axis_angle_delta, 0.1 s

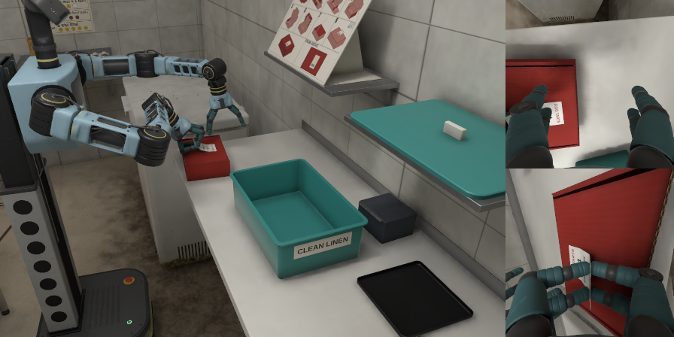R 491 -2 926, 63 -3 -78, -78 2 -63, 0, tips 19 -6 108, 19 6 108, -19 6 108, -19 -6 107. L 603 54 971, 14 -1 -99, 99 -3 14, 112, tips 19 66 131, 19 -66 131, -19 -66 131, -19 66 131. Base. Camera 332 -1401 1602, 22 85 -48, 97 -26 -1

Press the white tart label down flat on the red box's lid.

right position: 0.0 -0.1 0.0; gripper: 0.0; thumb: 0.0 0.4 -0.3; index: 0.0 -0.4 -0.2; middle: 0.0 -0.5 -0.3; ring: 0.0 0.6 -0.5
left position: 0.7 -4.8 -1.9; rotation: -0.05 -1.00 -0.02 1.9; middle: 0.0 0.0 0.0; ring: 0.0 0.0 0.0
base: 0.0 0.0 0.0
